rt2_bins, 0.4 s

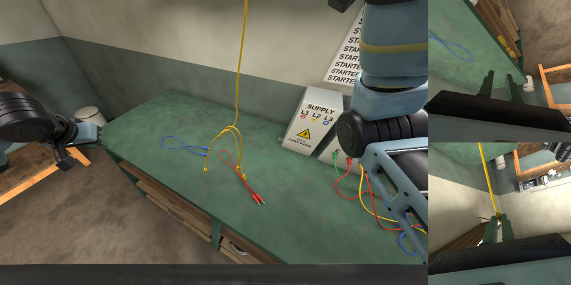R 509 -36 1386, 61 73 -31, -76 64 1, 10. L 499 378 1008, 49 9 -87, -21 98 -1, 25. Base. Head 0 46. Camera 179 0 1347, 70 0 -72, 0 -100 0

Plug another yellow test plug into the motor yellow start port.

0 126 119 197 150 110 122 254 128 128 128 128 128 128 196 128 128 128 128 128
